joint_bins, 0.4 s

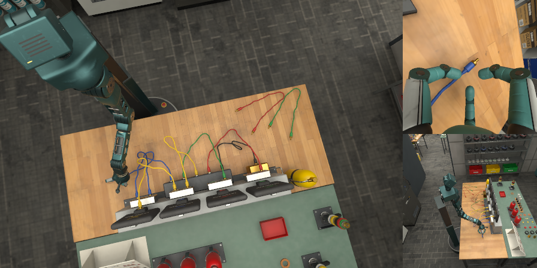R joints 49 2 80 8 -46 106, 301 -354 50, -20 -57 -80, -95 -9 30, 36, tips 0 -26 137, 23 13 137, -22 13 137. Torso joints 813. Base. Camera 571 113 1482, -11 9 -99, 62 78 0

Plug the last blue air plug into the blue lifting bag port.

132 134 112 131 136 122 61 128 128 128 128 128 128 128 128 128 128 128 128 128
